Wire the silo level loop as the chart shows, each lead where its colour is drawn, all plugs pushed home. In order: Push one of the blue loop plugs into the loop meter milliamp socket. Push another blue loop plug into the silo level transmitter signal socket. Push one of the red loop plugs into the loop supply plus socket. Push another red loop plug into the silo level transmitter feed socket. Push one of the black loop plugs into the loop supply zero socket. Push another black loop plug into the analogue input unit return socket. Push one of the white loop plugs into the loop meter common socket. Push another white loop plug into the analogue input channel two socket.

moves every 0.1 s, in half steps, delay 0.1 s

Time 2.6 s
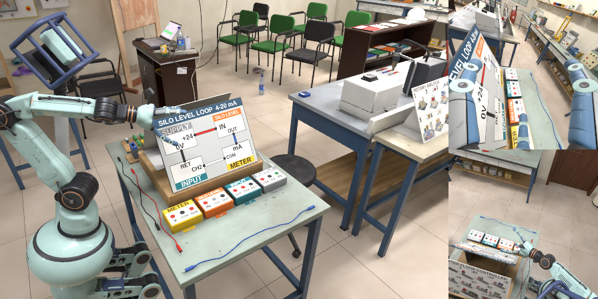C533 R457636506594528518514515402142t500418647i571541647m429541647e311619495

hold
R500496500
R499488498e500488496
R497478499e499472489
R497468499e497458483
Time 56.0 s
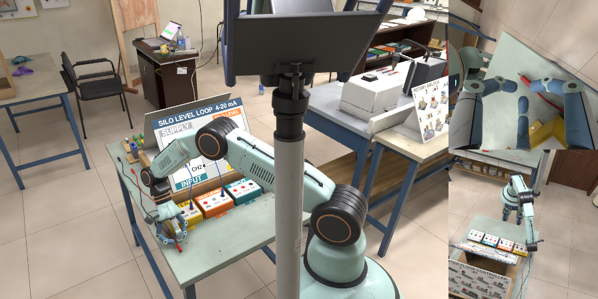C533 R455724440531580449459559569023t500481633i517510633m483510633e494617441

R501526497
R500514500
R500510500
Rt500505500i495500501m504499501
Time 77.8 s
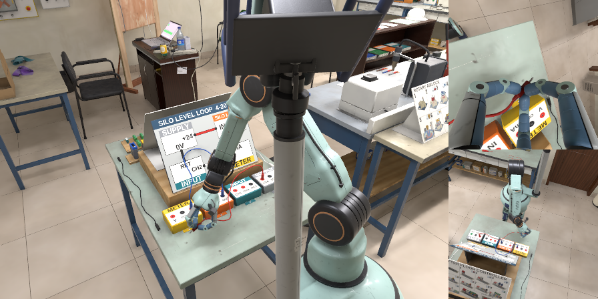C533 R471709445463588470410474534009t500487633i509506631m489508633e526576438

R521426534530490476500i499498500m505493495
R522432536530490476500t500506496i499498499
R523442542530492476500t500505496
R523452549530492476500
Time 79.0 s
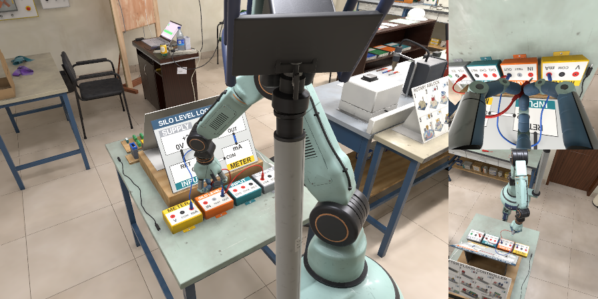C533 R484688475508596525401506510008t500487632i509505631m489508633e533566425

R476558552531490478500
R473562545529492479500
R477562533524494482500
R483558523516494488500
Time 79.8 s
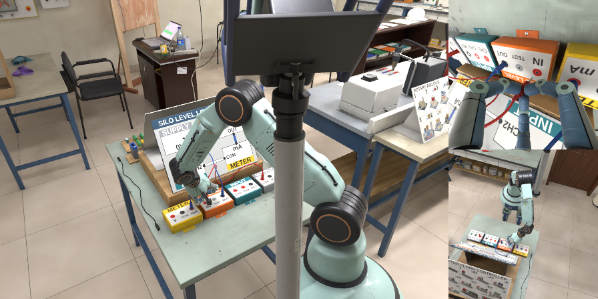C533 R478709489524583550403524506009t500487632i509505632m489508633e510587434

hold
Rm504495497
hold
hold
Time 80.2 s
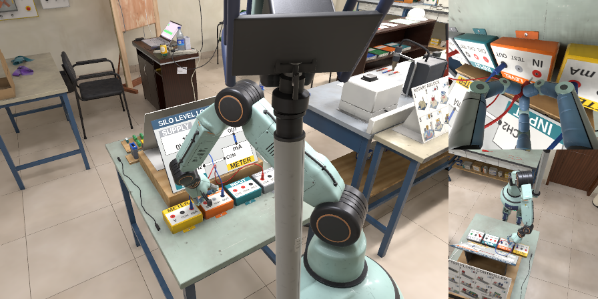C533 R478710489524583550403524505007t500487633i507504630m489508633e510587435

R498504497i499499500m505495497
R497508495503500501500t500504497m505495496
R499508494i498499499
R499508494t500505497
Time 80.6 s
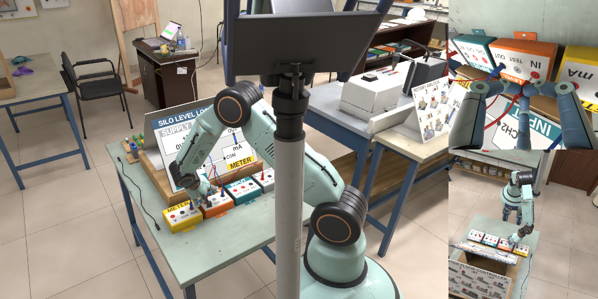C533 R477711488523583551403524506007t500487633i507504630m489508633e509588434

R498506497
R497506499
R499506503
R498508505
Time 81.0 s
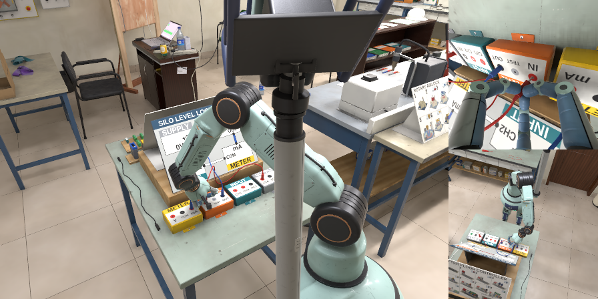C533 R477712488523583551403524506006t500487633i507504629m489508633e508589434

R499508503
R499506498498500501500
R499506494495500503500m506494495
R499508494493500504500t500506497i498499500m507494495
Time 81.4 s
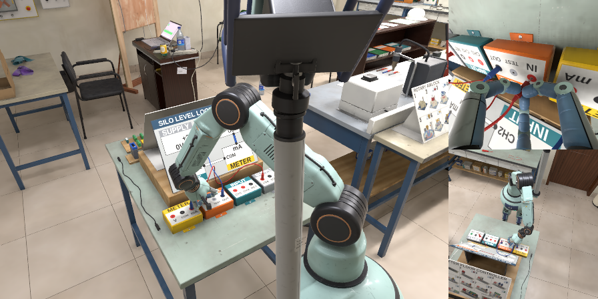C533 R477713488523583551403523506006t500487633i506503629m489508633e508590435

R498508492491500505500t500506496m507493494
R498508492490500506500
R499508494486500508500t500507496m508493494
R499510498486500508500i498499499
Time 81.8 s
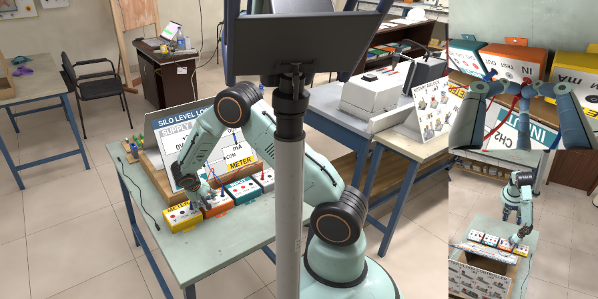C533 R476714486519587545402520504005t500487633i505503629m489508633e509589435

R500510500491500505500
R500508500
hold
R500506500
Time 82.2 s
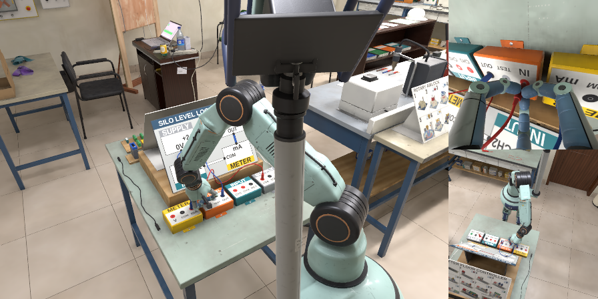C533 R476715486517590540401517503005t500487633i505503628m489509633e510588437

hold
hold
R500504500496500500500t500503498i499499500m504496497
R500502500492500502500t500501500i499500500m501500500
R500500500490500503500t500498500i502501500m498501500
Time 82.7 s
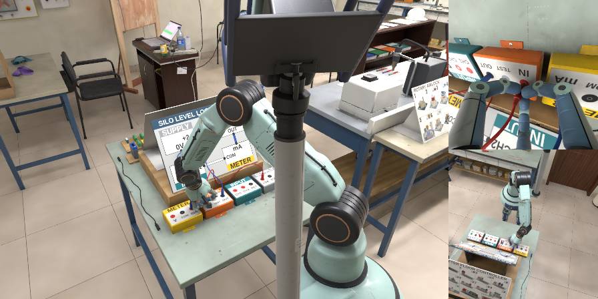C533 R476715486516591539401517503005t500487633i504503628m489508633e510588437

R501500502493502504500t500496500i504502500m496502500
R501500502493502504500t500495500i505503500m496502500
R502498499490500503500
R503494501487500505500t500499500i505503503m499500500
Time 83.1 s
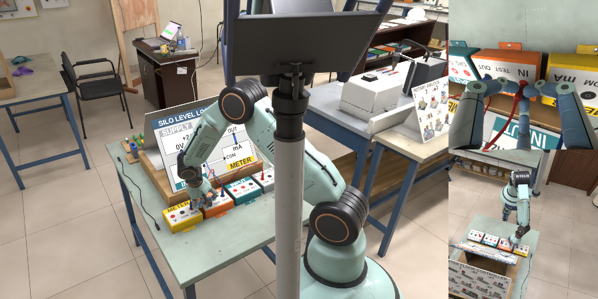C533 R476716486514593534401514503012t500484633i507505628m486510633e512588438

R502488503481500506500t500500499i505502503m500498499
R502482503477500508500i505502503
R503480505474502510500t500506499i499499502m504496499
R504482503474502510500
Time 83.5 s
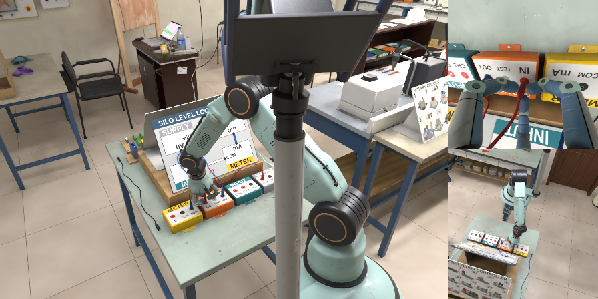C533 R476712486509598519400509501017t500483633i513508631m485509633e516586440

R502486503478500510500t500505500i497498501m504497500
R501492502t500504500i496498500m504497500
R500498500497500502500t500504500i496498500m504497500
Rt500504500i496498500m505497500
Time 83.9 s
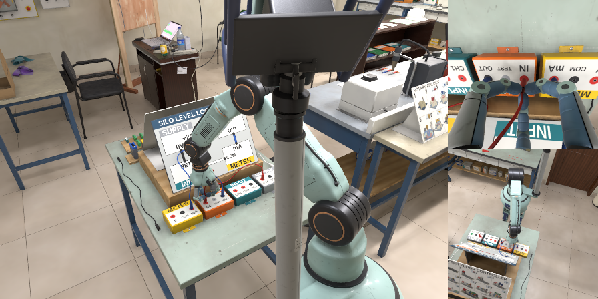C533 R477710486504600507400504501007t500489632i509506632m490506633e520584443

R500504500t500499500i496498500m500500499
R500508500i496498500m500500499
R500514500t500501500i500499500m502498499
R500516500t500509495i492495493m511493493
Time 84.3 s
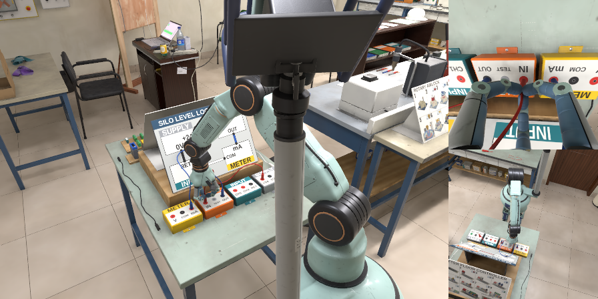C533 R477711486503600506400503501004t500489633i506504633m490506633e520585444

R500518500t500515490i485491485m519490485
R500522500t500513492i487492488m516490488
R502524499i486492488
R502518499t500513492i486491487m517489487
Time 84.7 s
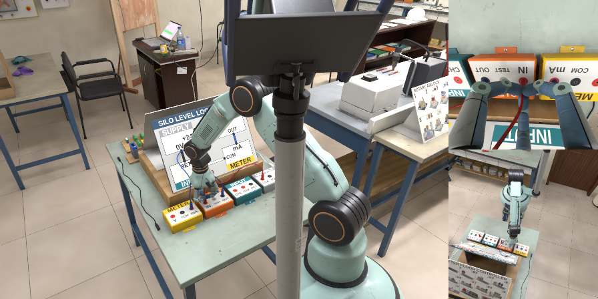C533 R476712487503600507400503501003t500490632i506504632m491506632e519586444

Rt500513491i485491486m518489486
hold
Rt500514491i484490485m519488485
hold
R502514499t500508494i490494490m513492490
R502510499t500496498i503502497m500499497
R500506500t500488501i513507500m491505500
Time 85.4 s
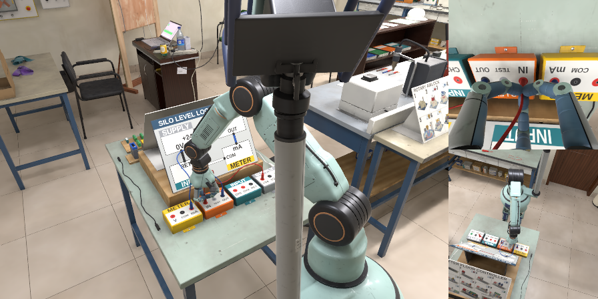C533 R476712487503600507400503501003t500490632i506504632m491506632e519586444

R500500500500500500500t500486502i515508501m488506501
R499496498t500488502i513507503m487507503
R501494497503500501500t500495501i506503502m493504502
R501488493t500499500m498501501
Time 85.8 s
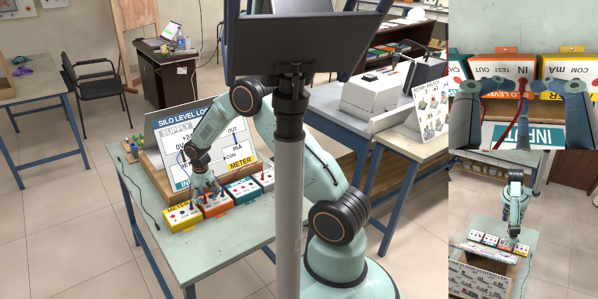C533 R476712486503600507400503501030t500476633i520511632m480512632e519586444

R498478485503500498500t500501500m501500500
R498468467506500494500
R496460452508500493500
R496446447509500492500
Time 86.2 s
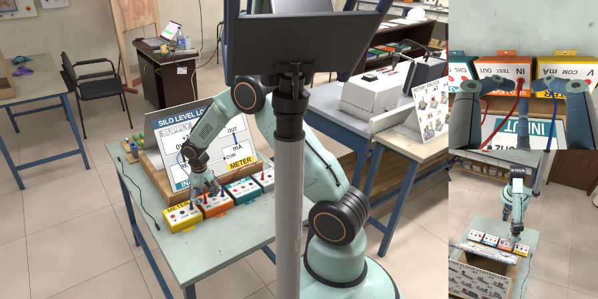C533 R476706481505599511400505501031t500477633i520511633m479512633e520582440

R496432452509502492500t500504500i496498500m504498500
R494420460510502494500t500505498i493497497m506496497
R491416468509502492500t500503500i497499500m503498500
R484434475506504494500t500505497i493496496m507495496
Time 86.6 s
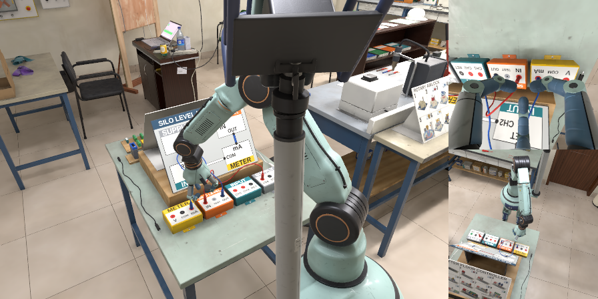C533 R475693472509598518400509502025t500480632i518510632m482511632e524572429

R477458479503506496500t500498501i501500501m499500501
R471478484500506500500t500499501
R462490489498508501500
R442500491497512502500
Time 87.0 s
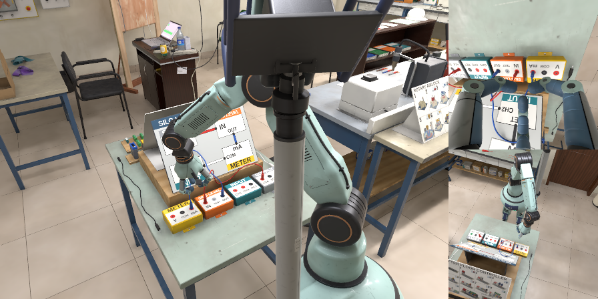C533 R470682468512597520401511506020t500481632i515509631m485509631e526570424

R424504492496516505500
R430506493496514505500
R442508496497512504500
R447512500497512504500
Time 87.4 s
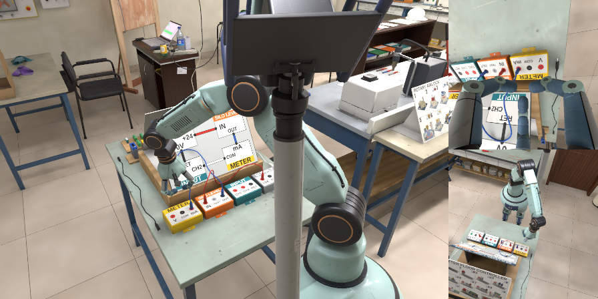C533 R455683465512598516402509517023t500480633i516509632m483509632e517576425

R443522500497514504500
R435544502496518505500
R432566501494522506500
R443584504495524507500
